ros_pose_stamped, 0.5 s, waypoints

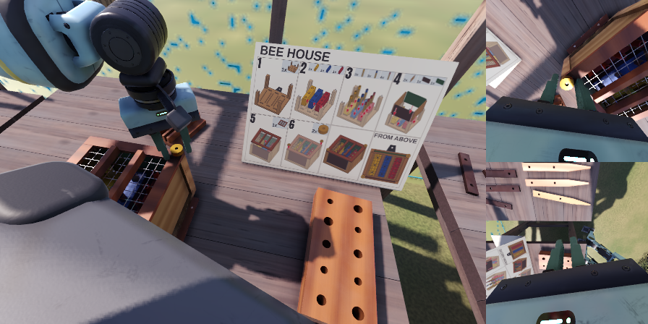R 440 -366 302, 0 0 -100, -86 -51 0, 14. L 376 289 162, 1 -1 -100, -80 61 -1, 33. Base. Head 29 52. Camera 189 36 480, 55 30 -78, 48 -88 0
right_pose: {position: {x: 0.4401, y: -0.3656, z: 0.3017}, orientation: {x: 0.868, y: -0.497, z: -0.002, w: 0.000}}
right_gripper: {position: 0.0143}
left_pose: {position: {x: 0.3758, y: 0.2891, z: 0.1622}, orientation: {x: -0.444, y: 0.896, z: -0.007, w: 0.001}}
left_gripper: {position: 0.0330}
base: {forward: 0.0000, left: 0.0000, turn_left: 0.000}
head: {pan: 0.500, tilt: 0.899}

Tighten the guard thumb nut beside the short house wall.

right_pose: {position: {x: 0.4401, y: -0.3656, z: 0.3016}, orientation: {x: 0.868, y: -0.497, z: -0.002, w: 0.000}}
left_pose: {position: {x: 0.3758, y: 0.2891, z: 0.1619}, orientation: {x: -0.751, y: 0.660, z: -0.006, w: 0.000}}
